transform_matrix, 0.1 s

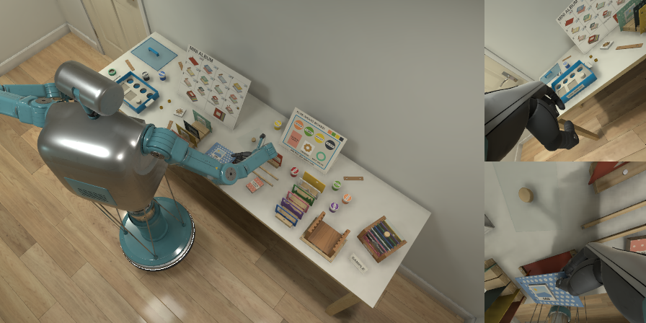R 309 -427 865, -1 98 -21, -7 -21 -98, 0, tips 15 39 124, 20 50 126, 4 51 125. L 331 360 970, 0 0 -100, -96 29 0, 15, tips 17 -26 107, 17 -69 108, 6 -43 74. Base. Camera -552 -704 2438, 47 13 -87, 28 -96 1
right matrix: 0.997 -0.073 -0.008 0.309 -0.007 -0.205 0.979 -0.427 -0.073 -0.976 -0.205 0.865; gripper: 0.000; thumb: 0.015 0.039 0.124; index: 0.020 0.050 0.126; middle: 0.004 0.051 0.125
left matrix: -0.292 -0.957 0.004 0.331 -0.957 0.291 -0.003 0.360 0.002 -0.004 -1.000 0.970; gripper: 0.015; thumb: 0.017 -0.026 0.107; index: 0.017 -0.069 0.108; middle: 0.006 -0.043 0.074
base: 0.000 0.000 0.000

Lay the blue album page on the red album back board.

right matrix: 0.997 -0.077 -0.001 0.309 -0.015 -0.204 0.979 -0.426 -0.076 -0.976 -0.204 0.863; gripper: 0.001; thumb: 0.018 0.060 0.115; index: 0.020 0.036 0.119; middle: 0.005 0.045 0.122
left matrix: -0.291 -0.957 0.004 0.331 -0.957 0.291 -0.003 0.360 0.001 -0.004 -1.000 0.970
